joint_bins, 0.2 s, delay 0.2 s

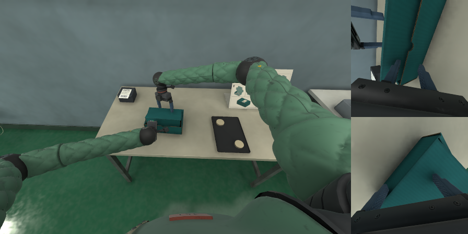R joints 81 25 -105 78 97 -84 104, 816 -92 878, -31 -8 -95, -74 -61 29, 110. L joints 52 36 -89 119 5 -71 -12, 674 -4 867, 72 -21 -66, -64 18 -75, 44. Torso joints 796. Base. Head -12 48. Camera 143 -16 1553, 65 -14 -75, -21 -98 0

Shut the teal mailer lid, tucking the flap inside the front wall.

126 133 130 136 123 141 139 255 129 132 128 141 129 118 128 103 128 128 128 128 128 128
